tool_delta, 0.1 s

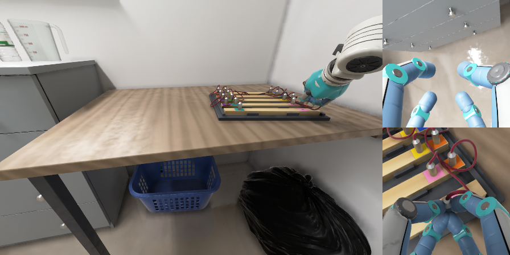R 380 126 430, 31 63 71, 34 62 -70, 2, tips 0 -10 121, 14 0 122, 0 6 118, -2 0 118. L -539 -9 167, -36 83 44, 81 4 59, 35, tips 0 25 123, 24 0 123, 0 -24 123, -23 0 123. Base. Head -14 29. Camera 204, 0 48 88, 100 0 0

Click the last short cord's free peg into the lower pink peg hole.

R501501522501500500498t500532470i455500448m500464458r534500458 L500500500500500500501t500500500i501500500m500500500r499500500 B500500500
